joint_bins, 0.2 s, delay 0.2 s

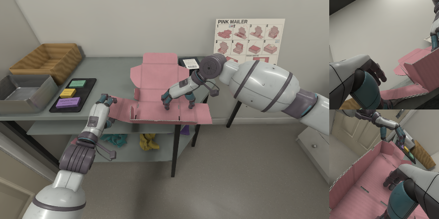R joints 94 42 -69 99 85 -62 -41, 742 -69 26, 18 -4 -98, 4 100 -3, 90, tips 21 3 153, 30 113 154, 6 113 155. L joints 21 20 -3 126 -7 -22 25, 696 232 49, 84 -8 -54, -54 5 -84, 53, tips 22 -21 153, 30 -94 155, 5 -94 155. Torso joints 396. Base. Head 0 46. Camera 227 0 528, 70 0 -72, 0 -100 0

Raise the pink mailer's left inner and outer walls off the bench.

128 128 128 128 128 128 128 189 128 128 128 128 128 128 128 128 128 148 135 118 140 137 85 129 111 128 128 128 128 128 128 128 128 128 128 128 128 128 128 128
